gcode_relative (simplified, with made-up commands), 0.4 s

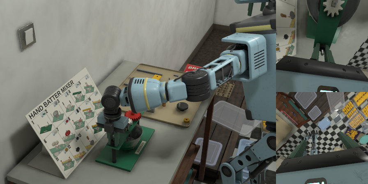R 383 -347 346, 0 0 -100, 0 -100 0, 110. L 195 806 122, 0 0 -100, -88 -47 0, 16. Base. Camera -730 1453 1067, 65 -54 -53, -64 -77 1

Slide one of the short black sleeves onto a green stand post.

T2 G91 G1 X0.1 Y0.0 Z0.3 A0.0 B0.0 C0.0 S28.5
